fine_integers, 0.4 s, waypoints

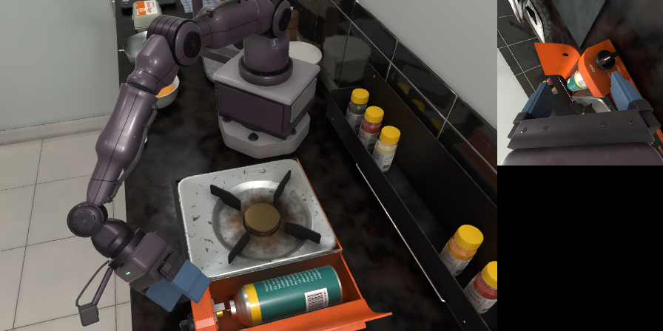R 534 152 1031, -7 82 -57, 5 -57 -82, 94. Camera 730 381 1603, -60 -35 -71, -51 86 0
53435,15184,103104,-21807,-964,524,9400

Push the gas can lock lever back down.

53404,15504,100841,-21913,-809,426,9400
